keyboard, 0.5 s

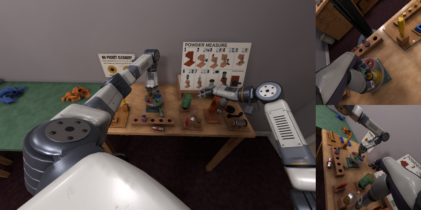R 241 429 412, -26 94 22, -71 -34 62, 96, tips 15 -12 123, 21 106 124, 4 106 125, -13 107 122, -28 104 102. L -53 539 632, 1 98 20, 6 -20 98, 12, tips 15 -28 125, 15 -64 126, 6 -45 62, -10 -43 56, -22 -42 51. Base. Head 42 47. Camera 1484, 0 73 69, 100 0 0

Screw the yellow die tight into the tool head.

L> d1 r2 q41 z7 thumb 0 20 4 index -2 -20 4
